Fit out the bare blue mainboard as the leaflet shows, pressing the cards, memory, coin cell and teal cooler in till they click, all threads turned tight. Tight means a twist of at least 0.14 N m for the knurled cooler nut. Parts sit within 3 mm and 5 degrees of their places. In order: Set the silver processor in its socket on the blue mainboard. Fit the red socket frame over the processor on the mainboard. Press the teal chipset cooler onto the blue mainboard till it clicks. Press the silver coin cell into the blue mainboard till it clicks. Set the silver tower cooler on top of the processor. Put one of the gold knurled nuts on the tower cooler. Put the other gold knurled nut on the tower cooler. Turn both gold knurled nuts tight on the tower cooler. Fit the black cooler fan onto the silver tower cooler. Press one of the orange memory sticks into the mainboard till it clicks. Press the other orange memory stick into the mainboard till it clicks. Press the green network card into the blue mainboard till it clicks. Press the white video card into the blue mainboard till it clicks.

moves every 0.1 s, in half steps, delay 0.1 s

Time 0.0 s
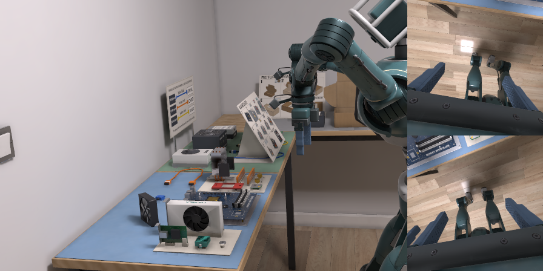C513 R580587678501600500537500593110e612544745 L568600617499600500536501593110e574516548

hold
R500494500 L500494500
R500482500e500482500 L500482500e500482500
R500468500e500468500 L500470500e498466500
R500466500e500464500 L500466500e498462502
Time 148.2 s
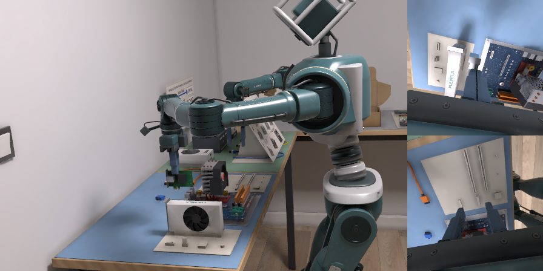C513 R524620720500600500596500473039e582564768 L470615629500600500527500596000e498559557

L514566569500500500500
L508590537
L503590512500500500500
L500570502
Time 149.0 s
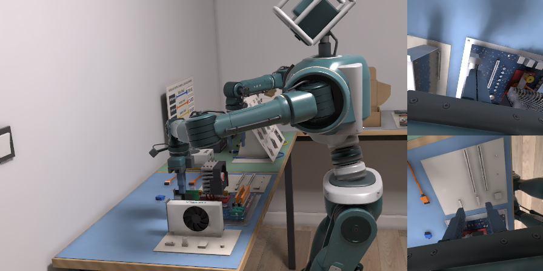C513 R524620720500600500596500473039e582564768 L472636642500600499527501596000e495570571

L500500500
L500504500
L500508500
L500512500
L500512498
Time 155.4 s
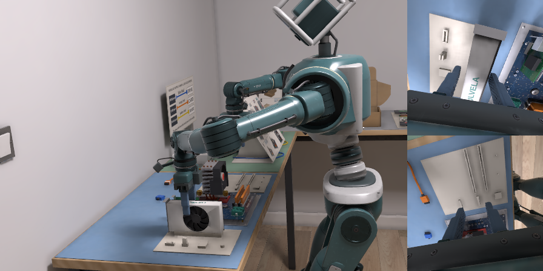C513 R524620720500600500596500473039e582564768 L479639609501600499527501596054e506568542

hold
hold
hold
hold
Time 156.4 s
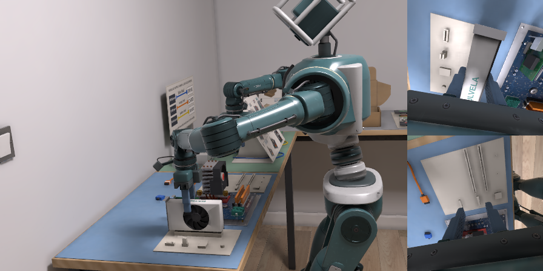C513 R524621720500600500596499473039e582564768 L479635609501600499526501597036e506566541

L506410540
L512424569
L516444591
L520456602e461476587
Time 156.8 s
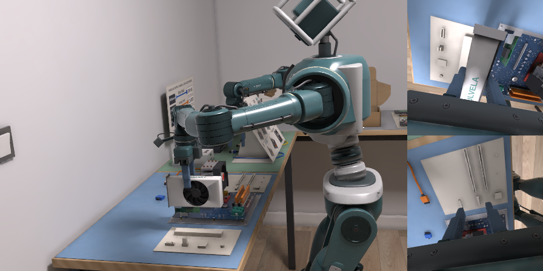C513 R524620720500600500596500473039e582564768 L481620622501600499526501597036e500562551

Re500496500 L518458605500502500500
L520468604
L519486600
L514534573
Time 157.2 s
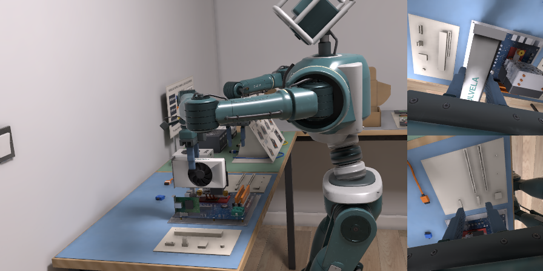C513 R524621720500600500596500473039e582564768 L485614644500600499527501596036e494558571

L506576540
L501586512
L500566500
L500534498
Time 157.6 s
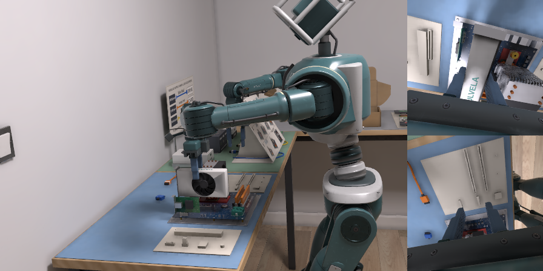C513 R524621720500600500596499473039e582564768 L485628650500600499527501596036e494564576

hold
L500498500
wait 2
L500502500
L500506500
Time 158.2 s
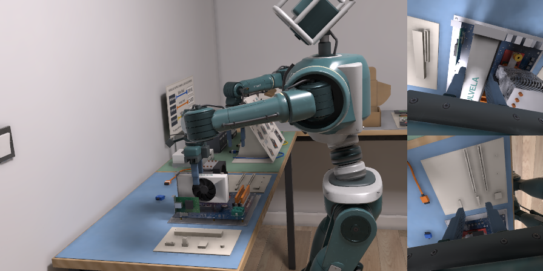C513 R524621720500600500596500473039e582564768 L485631650500600499527501596036e494566576

L502510500
L502510500500498500500
L500508498
L500508498
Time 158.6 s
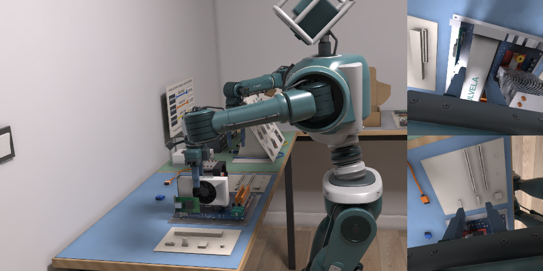C513 R524621720500600500596500473039e582564768 L486633650500600499526501597036e494567576

L500508500
L500508500
L500508500
L500508500
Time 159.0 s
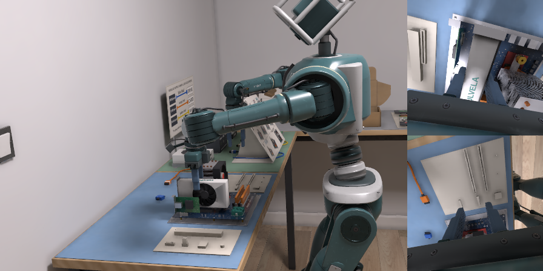C513 R524621720500600500596500473039e582564768 L485635649500600499526501597036e494568576

hold
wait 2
L502508500
L502512498
L502518498
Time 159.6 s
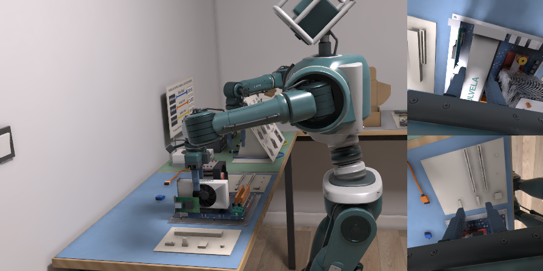C513 R525620720500600500596500473039e582564768 L486636649500600499526501597036e494569576

L502526498
L502532498
L502538496498500498500
L502540496
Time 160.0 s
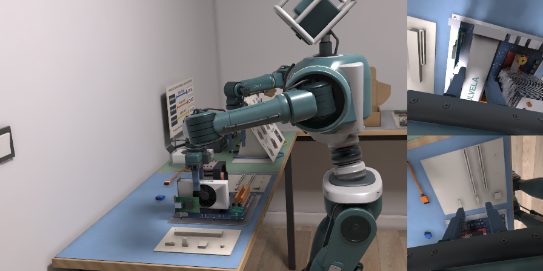C513 R525620720500600500596500473039e582564768 L486636649499600500526500596036e494569576

L502542496
hold
hold
hold
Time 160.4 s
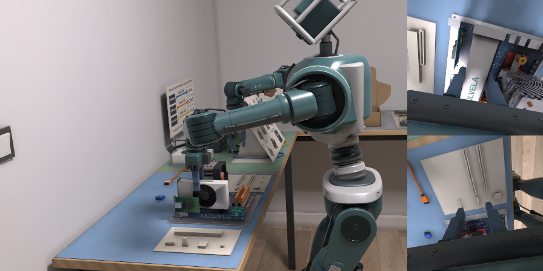C513 R525621720500600500596500473039e582564768 L485636649499600500527501596036e494569576

hold
L504530496
L502518498
L502506498
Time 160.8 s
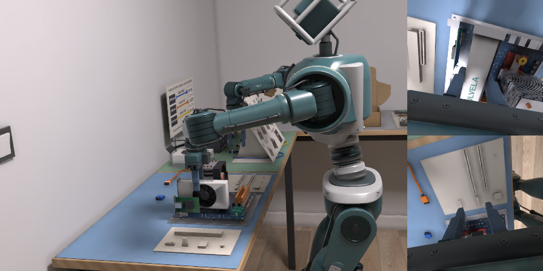C513 R525621720500600500596500473039e582564768 L485636649499600499527501596036e494569576

L502498498
L502494500
hold
hold
L500496500500500500500
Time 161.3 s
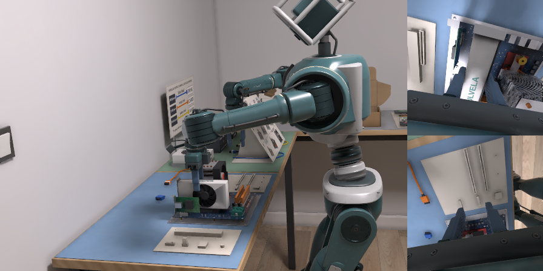C513 R524620720500600500596500473039e582564768 L485636649499600499527501596036e494569576

hold
hold
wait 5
L500500500500500500510
hold
